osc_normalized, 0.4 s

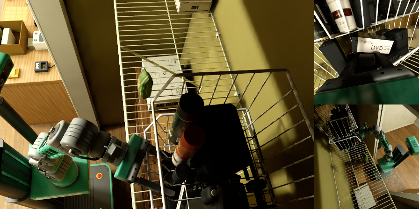R 505 -226 1737, 87 -44 -23, -45 -89 0, 70. Camera 385 -350 2413, 14 44 -89, 99 -14 8

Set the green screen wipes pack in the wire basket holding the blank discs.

[-0.214, 0.129, 0.084, 0.004, 0.005, 0.005, -0.28]
